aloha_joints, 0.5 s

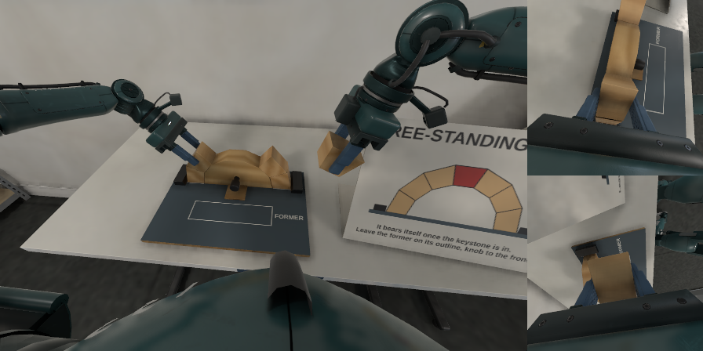R joints 115 43 -100 111 -65 76 -24, 409 -106 207, 1 27 -96, -100 2 -1, 49. L joints 102 54 -116 81 139 -64 -80, 517 240 99, 1 -62 -78, -100 0 0, 49. Torso joints 266. Base. Camera 109 7 454, 69 7 -72, 9 -100 0
[1.784, 0.949, -2.021, 1.418, 2.425, -1.110, -1.398, 0.45, 2.010, 0.756, -1.747, 1.935, -1.127, 1.327, -0.416, 0.45, 0.266, 0.000, 0.000, 0.000]

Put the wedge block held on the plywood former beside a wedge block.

[1.979, 1.052, -2.049, 1.604, 2.290, -1.205, -1.207, 0.71, 1.915, 0.293, -1.733, 1.441, -1.117, 1.314, -0.469, 0.36, 0.267, 0.000, 0.000, 0.000]
